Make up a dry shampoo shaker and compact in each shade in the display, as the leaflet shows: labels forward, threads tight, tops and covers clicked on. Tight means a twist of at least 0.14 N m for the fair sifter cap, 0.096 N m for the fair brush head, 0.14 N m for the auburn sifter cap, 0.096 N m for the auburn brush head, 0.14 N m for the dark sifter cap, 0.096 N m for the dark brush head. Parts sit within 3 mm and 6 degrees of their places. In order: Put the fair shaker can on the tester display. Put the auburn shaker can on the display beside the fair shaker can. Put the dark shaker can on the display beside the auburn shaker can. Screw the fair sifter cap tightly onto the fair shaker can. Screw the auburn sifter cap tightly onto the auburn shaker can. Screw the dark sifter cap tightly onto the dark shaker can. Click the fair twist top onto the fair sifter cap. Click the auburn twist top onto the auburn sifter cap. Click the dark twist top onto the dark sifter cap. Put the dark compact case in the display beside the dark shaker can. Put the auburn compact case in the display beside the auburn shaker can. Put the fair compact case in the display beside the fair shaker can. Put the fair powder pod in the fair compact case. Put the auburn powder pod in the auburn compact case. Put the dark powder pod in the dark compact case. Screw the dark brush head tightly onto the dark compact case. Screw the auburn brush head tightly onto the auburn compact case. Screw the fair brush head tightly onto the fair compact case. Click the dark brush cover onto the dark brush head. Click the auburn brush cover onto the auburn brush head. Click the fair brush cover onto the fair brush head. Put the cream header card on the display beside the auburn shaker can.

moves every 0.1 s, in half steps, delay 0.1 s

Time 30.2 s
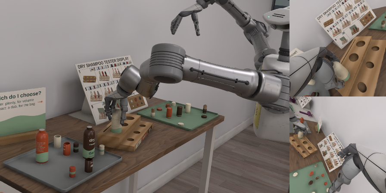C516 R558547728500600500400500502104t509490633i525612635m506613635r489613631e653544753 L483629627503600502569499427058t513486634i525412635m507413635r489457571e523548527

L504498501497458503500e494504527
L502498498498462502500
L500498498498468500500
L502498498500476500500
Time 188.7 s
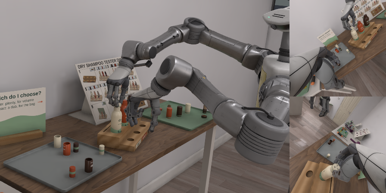C516 R483612628499600499446499416021t516532634i526569635m507570635r489546560e564542704 L508604547500600500582500442057t513486634i526413635m507413635r489457571e576573459

R502512502t499525492m500489496
R502512502t499525491
Rt499526491i498489497m500490497
R503508503t499526491
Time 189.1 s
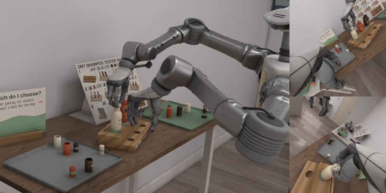C516 R483613627498600499446498416021t515531634i526568635m507569634r489546560e563542704 L509603547500600500582501442057t513486634i526413635m507413635r489457571e576573459

R503504503t499526491e497498493
R503498503t499526491
R503494503t499526491
R503494503t499525491i498488496
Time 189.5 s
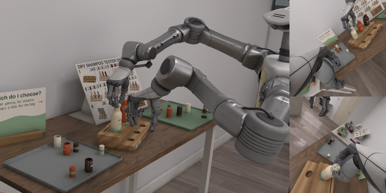C516 R483612627498600499446498416021t515531634i525569635m507569635r489546560e563541703 L508604547500600500582500442057t513486634i526413635m507413635r489457571e576573459

Rt499525492
R504496501t499525492
Rt499525492
Rt499525492
